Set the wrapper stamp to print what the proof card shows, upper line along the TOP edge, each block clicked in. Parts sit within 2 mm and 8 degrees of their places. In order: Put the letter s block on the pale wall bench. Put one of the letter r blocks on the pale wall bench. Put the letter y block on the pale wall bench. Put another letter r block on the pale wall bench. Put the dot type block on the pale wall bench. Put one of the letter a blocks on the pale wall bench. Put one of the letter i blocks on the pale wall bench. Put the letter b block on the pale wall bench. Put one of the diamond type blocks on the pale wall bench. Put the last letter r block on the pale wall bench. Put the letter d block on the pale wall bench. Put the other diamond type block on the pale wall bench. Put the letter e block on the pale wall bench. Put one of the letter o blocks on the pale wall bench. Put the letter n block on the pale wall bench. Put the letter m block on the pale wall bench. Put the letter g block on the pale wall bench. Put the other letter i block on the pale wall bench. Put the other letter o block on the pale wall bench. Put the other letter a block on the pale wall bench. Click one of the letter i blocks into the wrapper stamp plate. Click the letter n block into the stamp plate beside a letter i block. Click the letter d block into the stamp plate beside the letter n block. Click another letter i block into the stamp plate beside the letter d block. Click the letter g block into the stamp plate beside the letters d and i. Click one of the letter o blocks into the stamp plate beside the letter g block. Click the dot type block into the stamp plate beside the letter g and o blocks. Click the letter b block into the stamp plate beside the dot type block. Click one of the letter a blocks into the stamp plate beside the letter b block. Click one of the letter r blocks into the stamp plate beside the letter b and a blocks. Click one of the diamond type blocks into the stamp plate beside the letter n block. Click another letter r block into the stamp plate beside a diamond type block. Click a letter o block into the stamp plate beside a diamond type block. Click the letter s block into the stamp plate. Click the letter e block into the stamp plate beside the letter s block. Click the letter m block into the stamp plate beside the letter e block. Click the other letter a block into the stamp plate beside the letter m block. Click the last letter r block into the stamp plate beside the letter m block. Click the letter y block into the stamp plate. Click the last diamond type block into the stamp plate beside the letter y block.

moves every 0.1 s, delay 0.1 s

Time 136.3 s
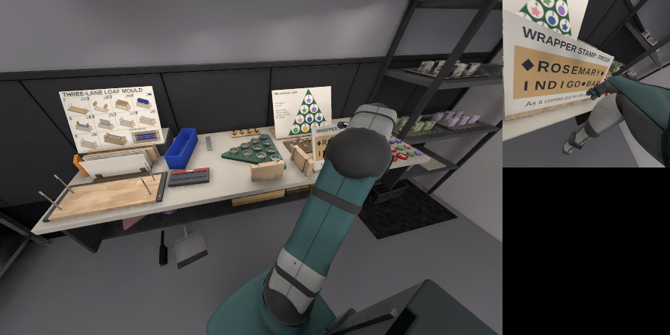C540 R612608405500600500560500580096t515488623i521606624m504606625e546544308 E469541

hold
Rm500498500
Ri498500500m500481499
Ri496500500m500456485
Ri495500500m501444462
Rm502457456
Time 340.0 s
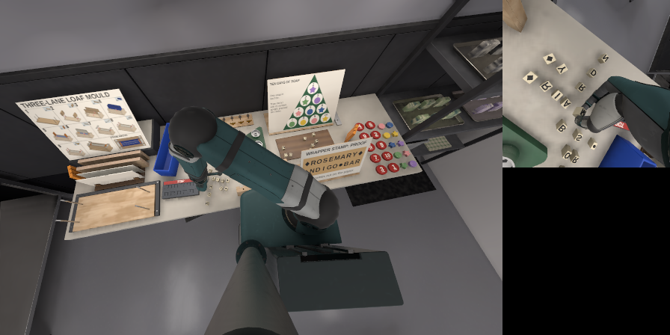C568 R441715319493575566474563426005t515533624i515561626m507545563e473573297 E497568

R501509499
R500506500t500509497
hold
hold
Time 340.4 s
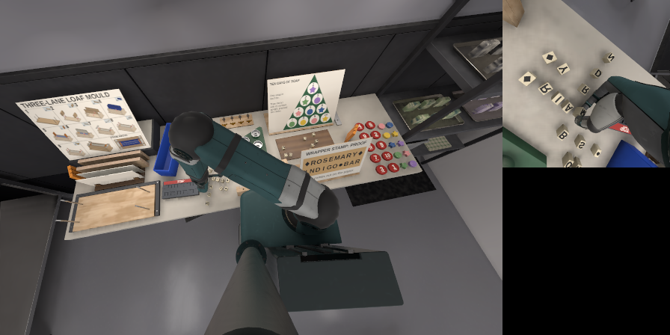C568 R441718319493575566474563427006t515532624i515561626m507545563e472575297 E497568

hold
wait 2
Rt500505499i501495498
Rt500499500i500499500
Rt500498500i500502500
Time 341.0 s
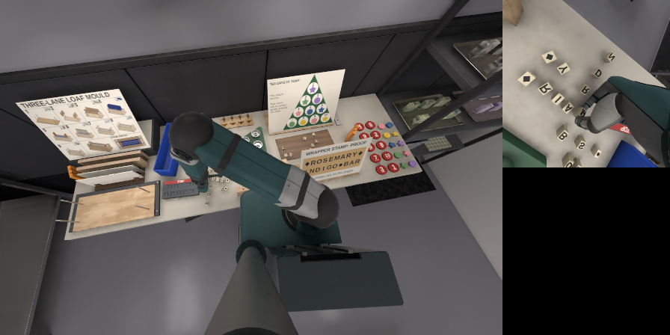C568 R441718319493575566474563427007t515531624i515561625m507545563e472575297 E497568

Rt500496500i499504500
Rt500492500i499511500m500500502
Rt500491500i499513500m500497504
Rt501495500i500514500m500499507
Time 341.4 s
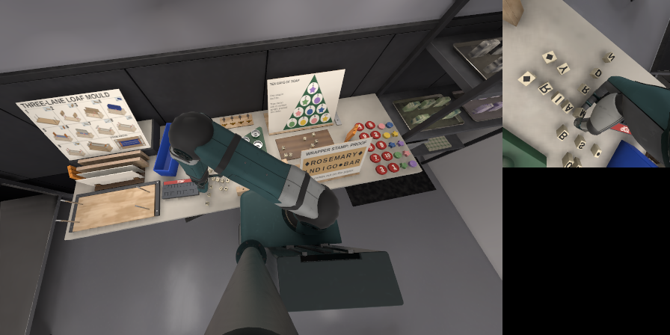C568 R441718319493575566474563427014t515525624i515563625m507545564e472575297 E497568

Ri500514501m500500504
Rt500501500i499513501m500500503
Ri499514501m500500505
R501496499i499514502
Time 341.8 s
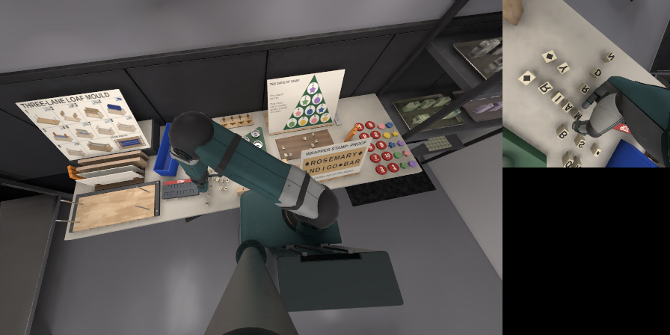C568 R440718319493575566474563427018t515522624i516567623m507543570e472575297 E497568

R501486499i499515502
R506477502500500499500m499501502
R515470508499500497500i500499500
R527472516499500494500i500492500
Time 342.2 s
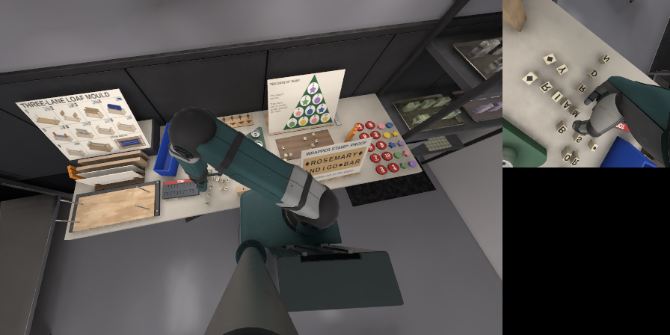C568 R443710320493575566475563426025t515522624i515581626m506544574e477567297 E497568

R538480522498499491500i500491500
R544488526497500490500
R547492527496501491500
R548493527495501491500i500498500
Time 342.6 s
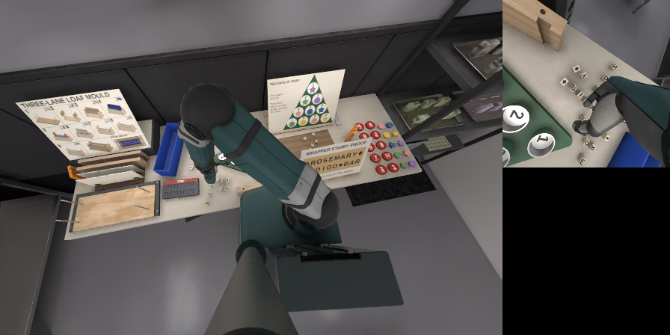C568 R462702330504578563484563424021t515522624i515573626m506544574e486560304 E497568

R548494527494501491500
R548495526493502492500
R548496525493503493500
R548496524492503494500
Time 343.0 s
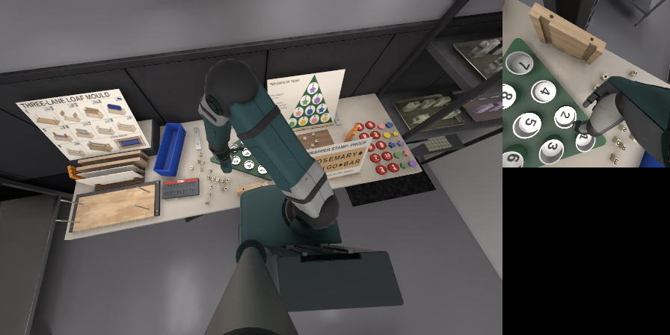C568 R483700342514582555489557418020t515523624i515572626m506544574e497558315 E497568

R548496523491503494500
R547496522490503495500
R547496521490503497500
R548496520489504498500
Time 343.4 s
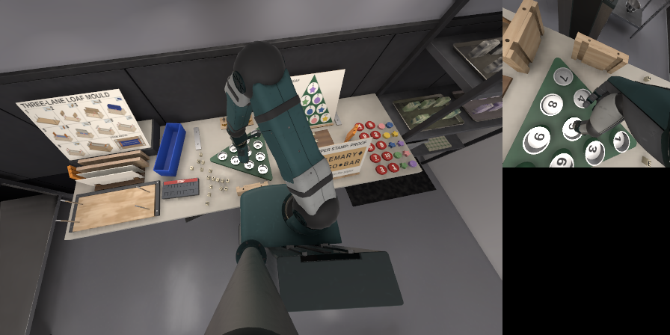C568 R502698351521587544490547412020t515523624i515572626m506544574e510558326 E497568

R548496518488504499500
R549497516488504500500
R549498514488504501500
R550500511487504503500
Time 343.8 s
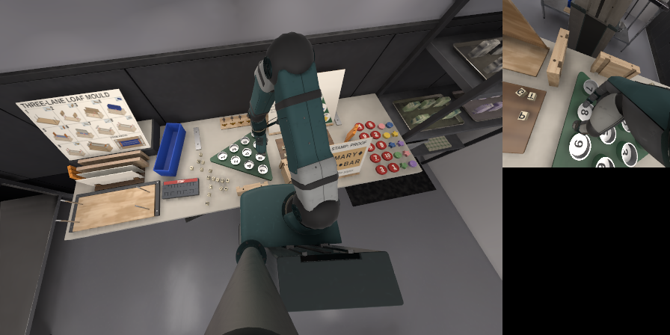C568 R525697358524593527485531406020t515523624i515572626m506544574e526561335 E497568

R551503508487503504500
R548506504487503505500
R542509500489503506500
R533513497491503505500
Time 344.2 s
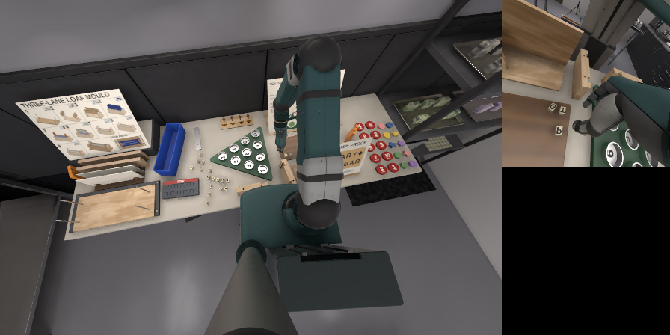C568 R547699360518598507479511403020t515523624i515572626m506544574e543569342 E497568

R522515495494502504500
R512515495496501502500
R506513496498501501500
R503511498
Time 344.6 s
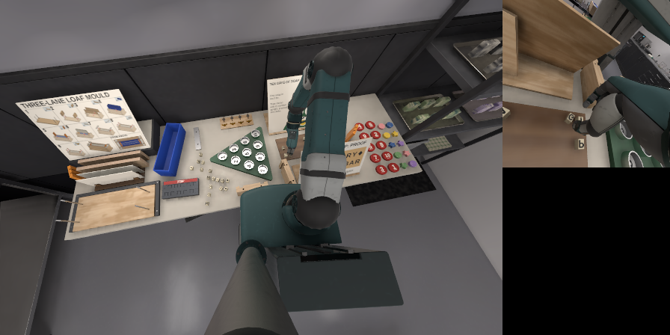C568 R556705358512599498476501403020t515523624i515572626m506544574e550576345 E497568

R501509500500500500500
R500506500
hold
R500500500500500500500
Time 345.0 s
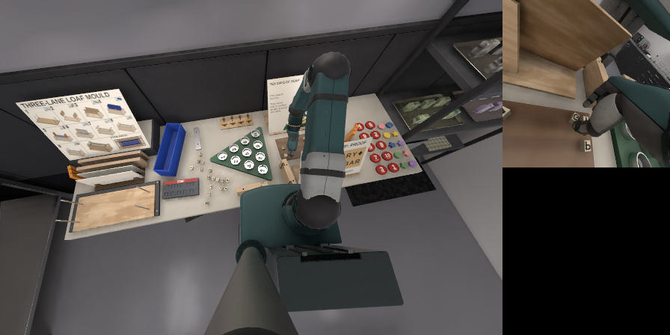C568 R557708358512599498476500403020t515523624i515572626m506544574e550578346 E497568

hold
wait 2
R499507499t500501500i500497500
R499513498t501505499i501493499m500500498
R500514499t500501500i500498500m501500500
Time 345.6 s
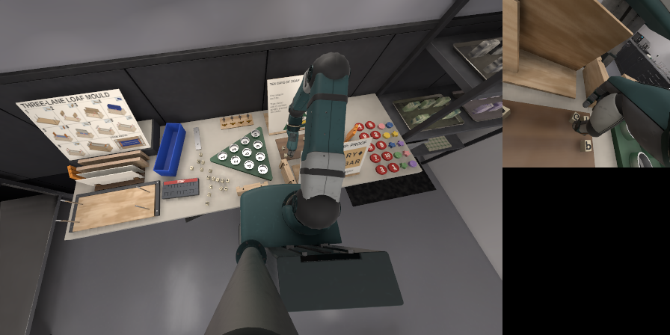C568 R556710358512599497476500403019t515523624i515571626m506544574e550581347 E497568

R500512500t500505500i500495499m500500499
R500509500t500499501i499500500m500500501
R500507500t500504500i500495499m500500499
Rt500501500i500499500m500500501
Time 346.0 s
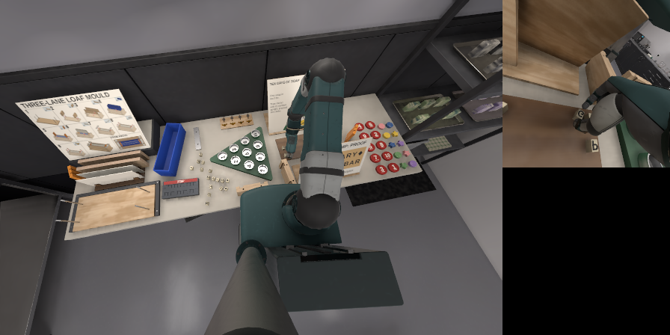C568 R556715358512599497476500403014t515526624i515567625m506544573e550584349 E497568

R500501500t500501500i500501500
Rt500499500
hold
hold
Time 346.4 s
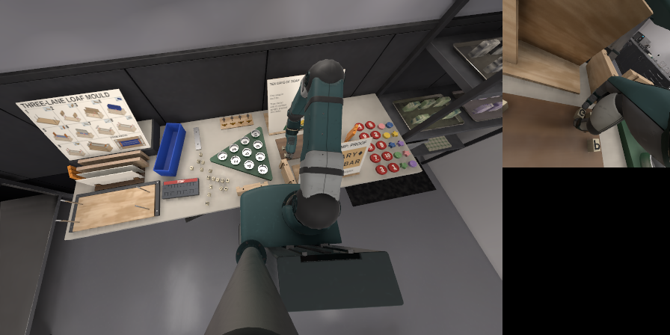C568 R556716358512599497476500403014t515527624i515567625m506544574e550584349 E497568

Rt500505500i500497500
Rt500505500
Ri500497500
Rt500504500i500496500
Rt500504500
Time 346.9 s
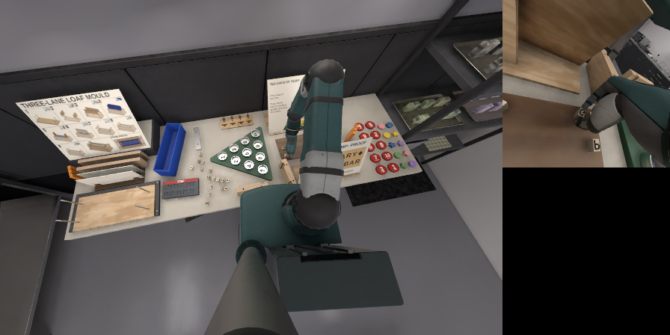C568 R556715358512599497476500403008t515531624i516564625m506544574e550584349 E497568

Ri500496500
Rt500501499i500499499
Rt500505498i500495498m500500498
Rt500509497i501491497m500500497
Rt501510497
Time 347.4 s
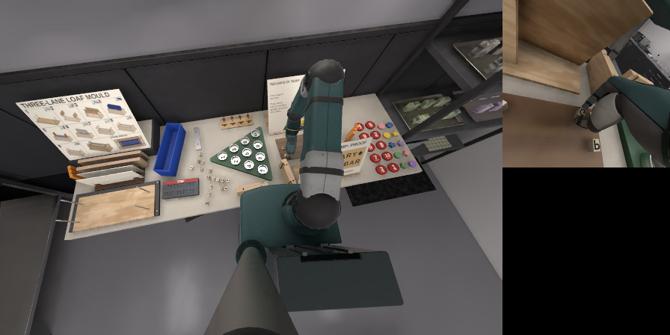C568 R556715358512599497476500403005t515533624i515562625m506544572e550584349 E497568

R500494500m500500497
R500485500m500500497
R495475501500500498500m500500497
R485469501501500496500m500500497
